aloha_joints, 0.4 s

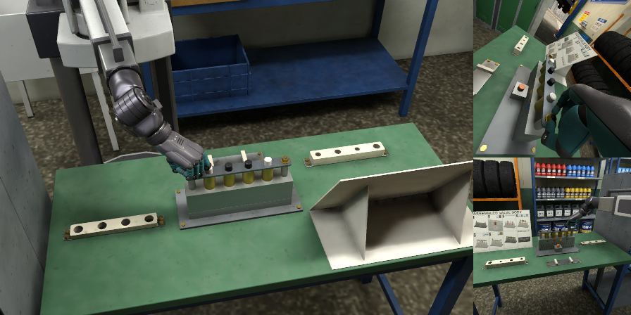R joints -8 85 88 33 -67 -66, 643 191 147, 1 0 -100, 41 91 0, 0, tips 18 34 105, 19 62 104, 6 36 87, -9 31 78, -18 32 70. Torso joints 715. Base. Camera 1531 130 1014, -72 14 -68, 21 98 -1
[-0.148, 1.487, 0.088, 0.580, -1.162, -1.148, 0.00, 0.018, 0.034, 0.105, 0.019, 0.062, 0.104, 0.006, 0.036, 0.087, -0.009, 0.031, 0.078, -0.018, 0.032, 0.070, 0.715, 0.000, 0.000, 0.000]

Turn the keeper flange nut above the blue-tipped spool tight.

[-0.241, 1.477, 0.037, 0.203, -0.847, -0.343, 0.00, 0.019, 0.042, 0.099, 0.021, 0.052, 0.099, 0.007, 0.033, 0.080, -0.008, 0.030, 0.073, -0.016, 0.031, 0.065, 0.715, 0.000, 0.000, 0.000]
